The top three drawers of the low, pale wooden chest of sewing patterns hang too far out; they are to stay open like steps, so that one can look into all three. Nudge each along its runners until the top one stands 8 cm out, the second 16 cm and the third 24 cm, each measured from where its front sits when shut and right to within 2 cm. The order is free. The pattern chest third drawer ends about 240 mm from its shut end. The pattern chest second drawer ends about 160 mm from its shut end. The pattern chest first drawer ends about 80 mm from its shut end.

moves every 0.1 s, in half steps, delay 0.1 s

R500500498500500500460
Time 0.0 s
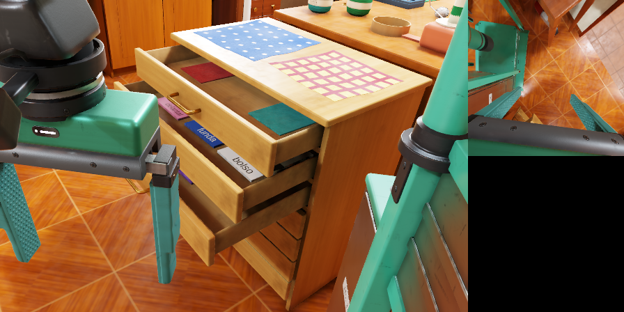C535 R474575311500600500401500512128e549450343

R501504515500502500460
R502510542502504499460
R504518569505508497500
R507526588505510497460
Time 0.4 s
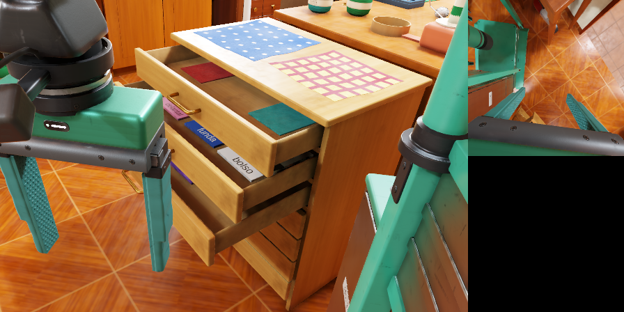C535 R474577319501600501401501515088e549450346

R508530601507512496460
R508528603507514496460
R506528600509516496460
R508528603510518494473
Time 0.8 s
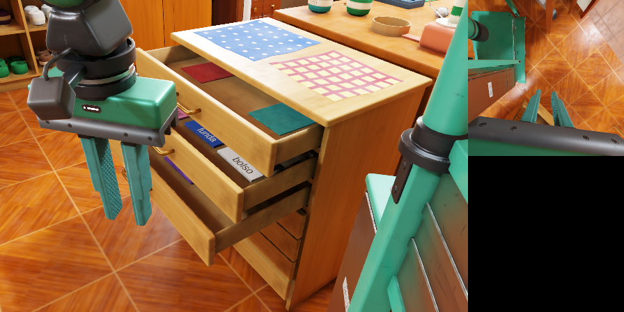C535 R475583340504600506403502525006e549452352

R507530605510518494500
R507530605510518494500
R507530605512520495500
R506528600512520495500
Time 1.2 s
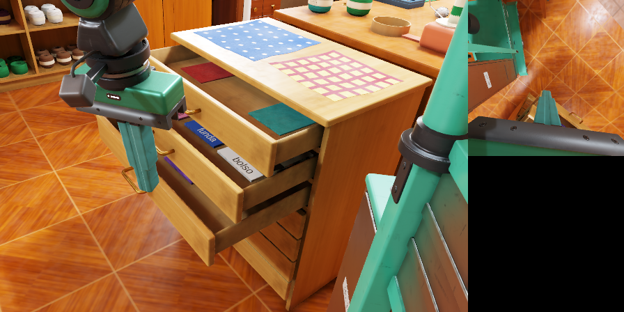C535 R477589362509599511408504538000e546455358

R507528605512520495500
R509530607512520493500
R507528605512520493500
R507530605512522493500
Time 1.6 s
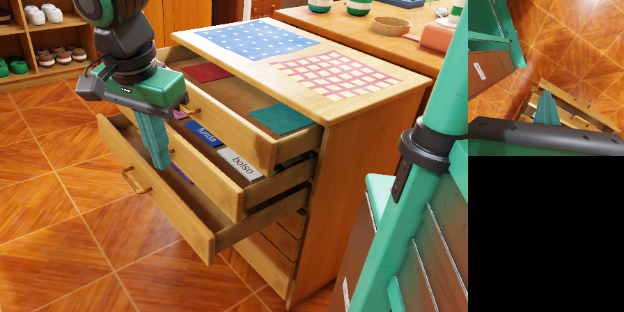C535 R478596384516597517414505551000e541462363

R508528601512520495500
R507530605512520495500
R508528603512520495500
R507528605512520495500
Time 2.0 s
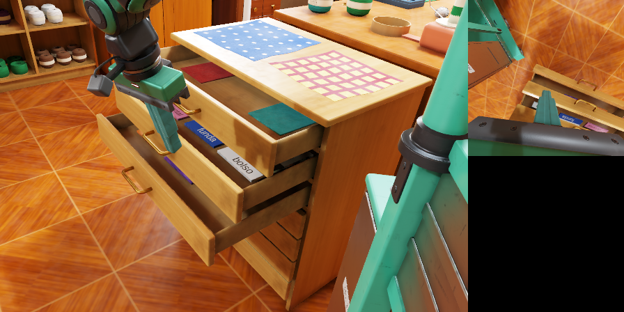C535 R479602405523595521423504564000e535470369

R508526603512518495500
R508528603511516497500
R510530603509514496500
R510526601509514496500
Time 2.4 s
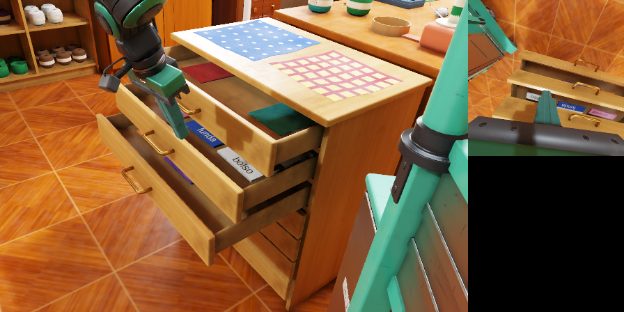C535 R480608427529593524432502573000e529481375

R514524594507512496500
R518518579507508498500
R522512561504506499500
R523506541504504499500
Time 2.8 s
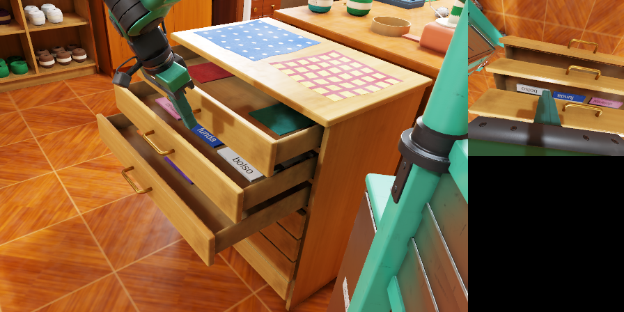C535 R484612444533591526437501578000e527490381

R518500521
R507498506
hold
hold
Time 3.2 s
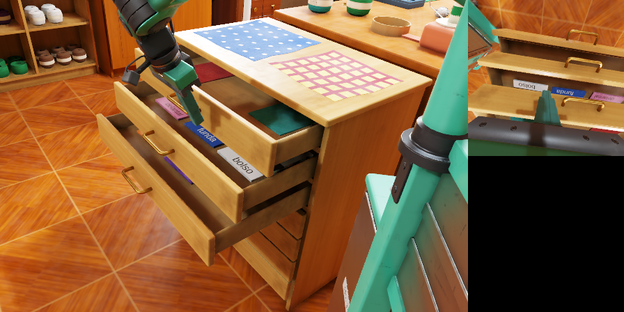C535 R486612447533591526438500578000e528490382

hold
R500498498
hold
R501496496
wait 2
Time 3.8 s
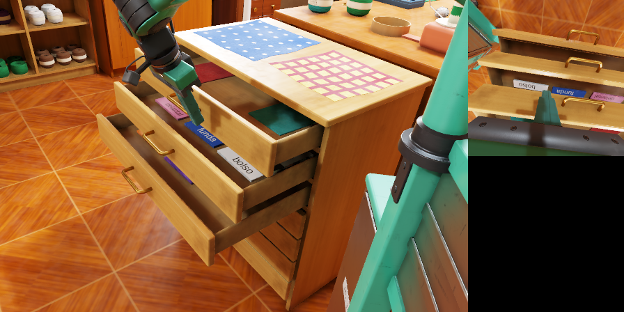C535 R486612447533591527438500578000e528490382

hold
R518498511
R537498524
R546498532500502500500e522494534
R543500527e519496531
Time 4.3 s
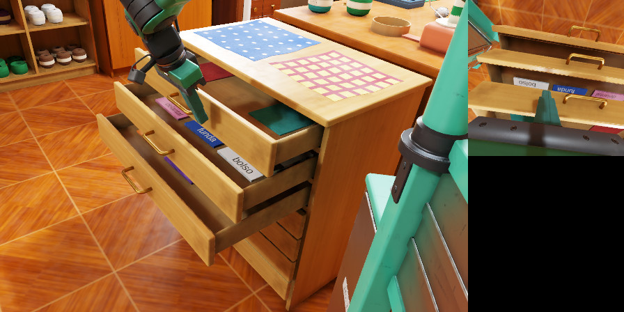C535 R491612450533590527438500578000e531487385

R540498528
R546498532
R544500529
R545500527
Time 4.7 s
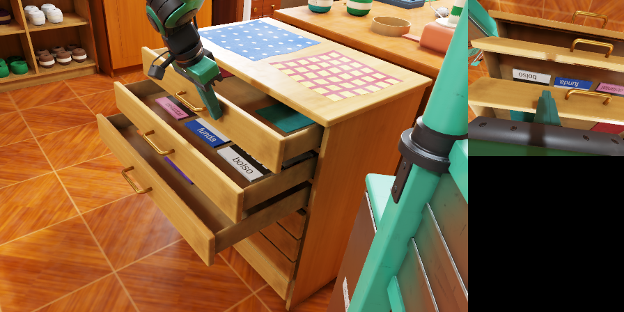C535 R499612456533591526438500579000e535484389

R539498524
R534498521
R519498513
hold
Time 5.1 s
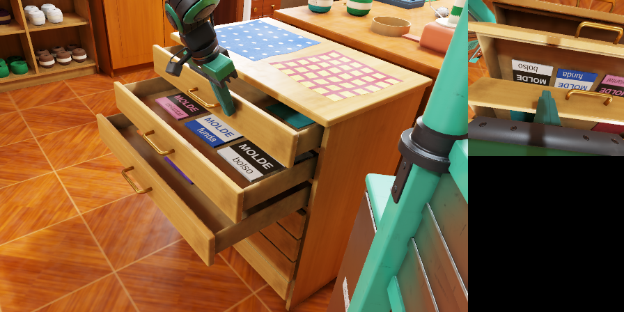C535 R505612461533591526438500579000e538482392

hold
hold
R478500480
R452500461
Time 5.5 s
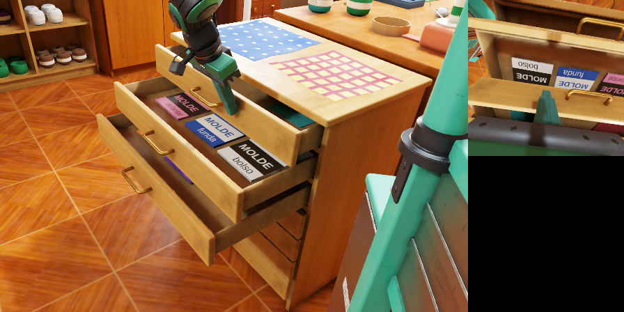C535 R506612462533591526438500579000e538482391

R422502440
R415502436
R407502428
R410504430
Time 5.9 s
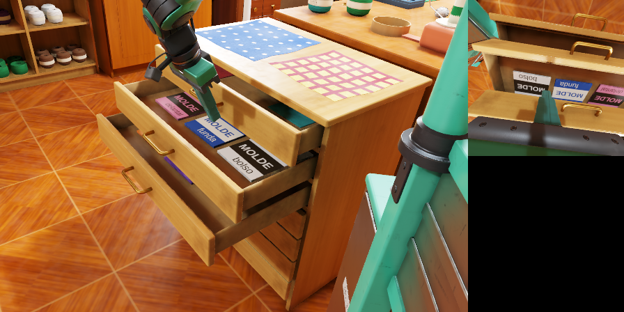C535 R491613450533591526438500579000e529489383

R412512431
R417522436
R434540449
R457558467
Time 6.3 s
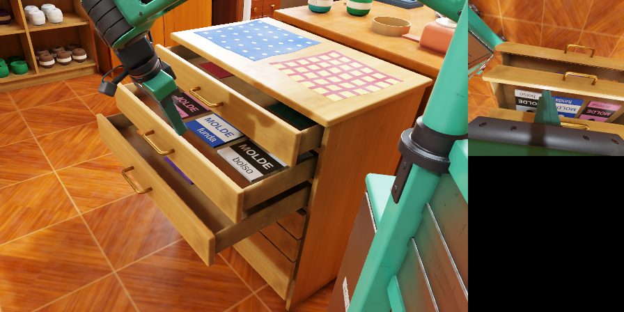C535 R473616436534590526438500579000e519501373

R482576483
R502578500
R523566516
R536544528
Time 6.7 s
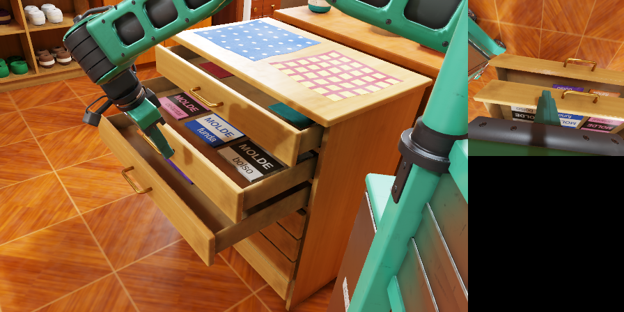C535 R470632434534590526438500579000e516512375

R544522531
R544508531
R542498531
R547498534
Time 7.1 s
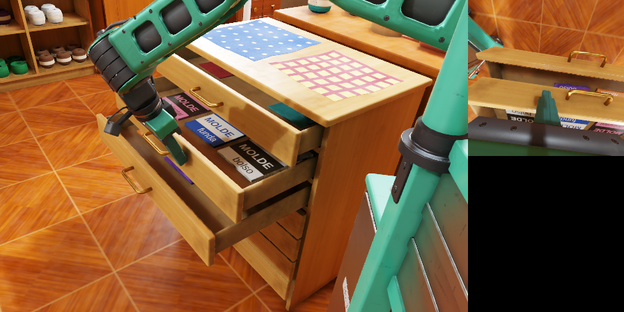C535 R478636440533591526438500578000e520508382

R549498535
R547498534
R542498531
R535496525
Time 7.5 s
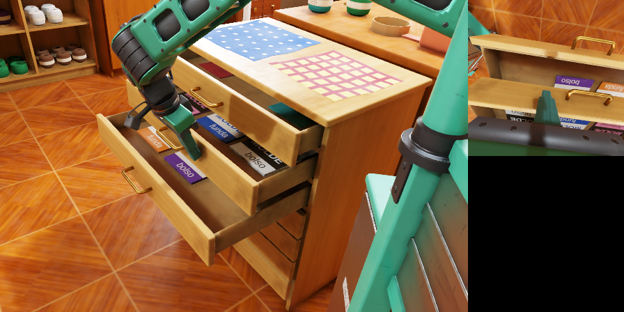C535 R487636447533591526438500579000e524504388

R523496516
hold
hold
hold
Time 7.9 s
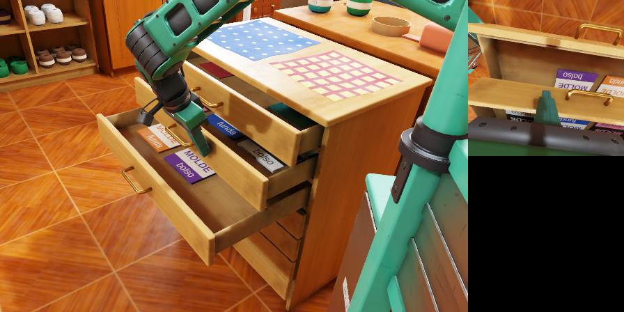C535 R490636449533591526438500579000e526503389

R481498485
R457498467
R429500443
R422500440
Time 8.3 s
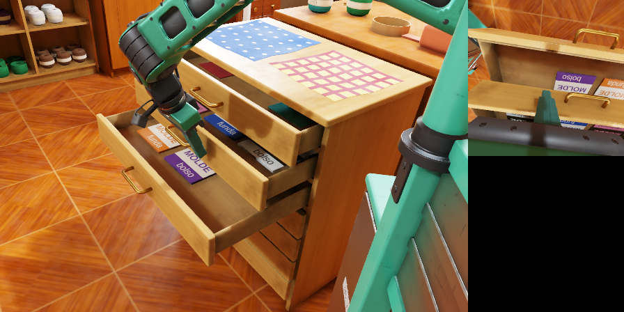C535 R484636445533591526438500579000e521507384

R417502434
R415504434
R417512436
R420522439
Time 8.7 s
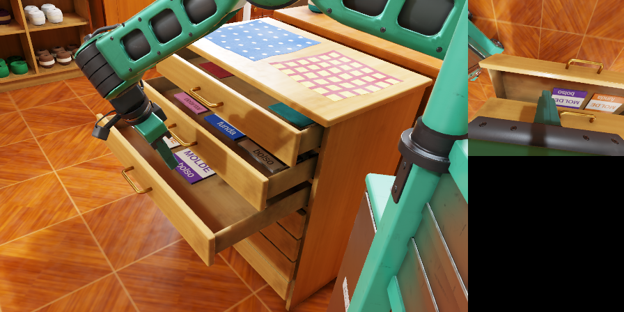C535 R467637432534591526438500579000e513520371

R438538452
R455552464
R479570485
R499576498
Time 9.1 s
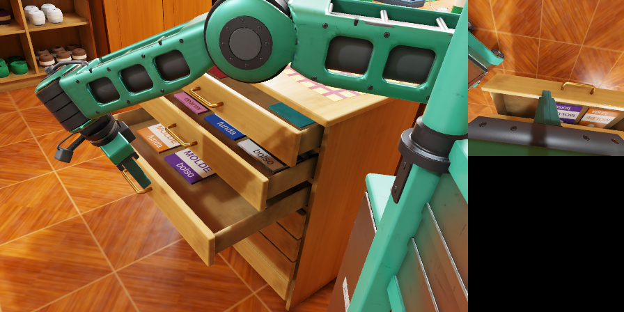C535 R456646422534590526438500579000e509539364

R518570513
R532552522
R538526530
R540510528
